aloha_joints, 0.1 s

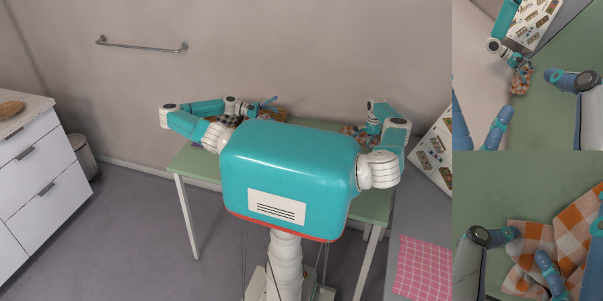R joints 77 24 -74 34 86 -79 32, 622 -220 18, 0 -1 -100, 99 -14 0, 28, tips 0 -21 123, 93 0 112, 0 21 123, -92 0 112. L joints 40 79 -48 114 165 -38 -5, 422 190 221, 16 -97 -17, -99 -15 -5, 50, tips 0 32 123, 96 0 108, 0 -32 123, -96 0 108. Torso joints 424. Base. Camera -833 -241 1095, 68 38 -62, 42 -90 -9
[0.690, 1.379, -0.842, 1.988, 2.880, -0.656, -0.079, 0.40, 0.000, 0.032, 0.123, 0.096, 0.000, 0.108, 0.000, -0.032, 0.123, -0.096, 0.000, 0.108, 1.351, 0.424, -1.297, 0.589, 1.505, -1.373, 0.559, 0.22, 0.000, -0.021, 0.123, 0.093, 0.000, 0.112, 0.000, 0.021, 0.123, -0.092, 0.000, 0.112, 0.424, 0.000, 0.000, 0.000]

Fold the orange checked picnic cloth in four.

[0.690, 1.379, -0.842, 1.988, 2.880, -0.656, -0.080, 0.40, 0.000, 0.032, 0.123, 0.096, 0.000, 0.108, 0.000, -0.031, 0.123, -0.097, 0.000, 0.108, 1.351, 0.423, -1.297, 0.589, 1.504, -1.373, 0.560, 0.23, 0.000, -0.021, 0.123, 0.097, 0.000, 0.108, 0.000, 0.021, 0.123, -0.096, 0.000, 0.108, 0.424, 0.000, 0.000, 0.000]
